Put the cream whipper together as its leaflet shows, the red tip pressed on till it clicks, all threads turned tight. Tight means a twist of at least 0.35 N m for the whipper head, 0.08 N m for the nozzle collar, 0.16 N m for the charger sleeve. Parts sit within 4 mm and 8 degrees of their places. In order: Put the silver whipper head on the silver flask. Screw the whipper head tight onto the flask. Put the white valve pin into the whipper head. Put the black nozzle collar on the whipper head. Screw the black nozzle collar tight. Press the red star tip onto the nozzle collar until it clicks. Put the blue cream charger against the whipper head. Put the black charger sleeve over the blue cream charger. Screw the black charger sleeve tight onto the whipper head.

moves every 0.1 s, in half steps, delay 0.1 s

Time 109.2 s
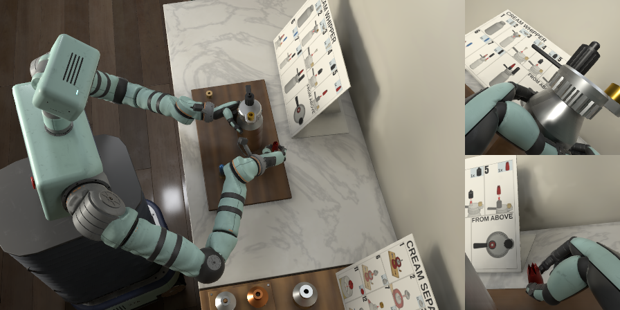C562 R525852444510560579599500488008t513524604i513552605m505537559e475826341 L504836457576509436435500424078t513504604i520411604m505415605e394854501

R498390506500492500500
R492388509500490500500m500500497
R488388511500490500500e524430504
R483392515499490502500
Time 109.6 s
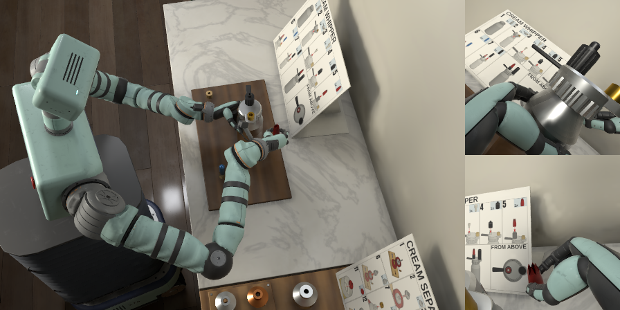C562 R524828446505560580600500494008t513524604i513552605m505537556e480813340 L504836457576509436435500424078t513504604i520411604m505415606e394854501

R474394521500490500500t501508498m500500498
R465398527500492500500
R454406534500492500500
R443418539500492500500
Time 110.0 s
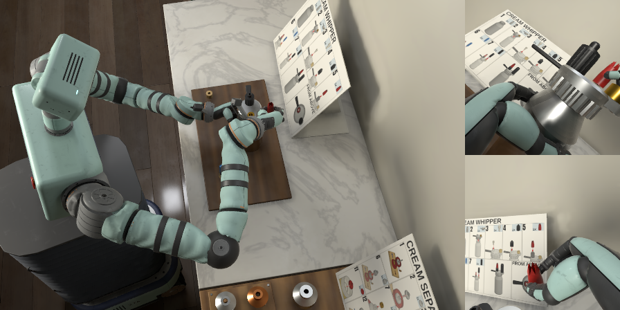C562 R518806451500560580600500500008t513524604i513552605m506537554e485799343 L504836457576509436435500424078t513504604i520411604m505415606e394854501

R437442542500494500500
R439470539500496500500e510478540
R455500528
R473516516500498500500
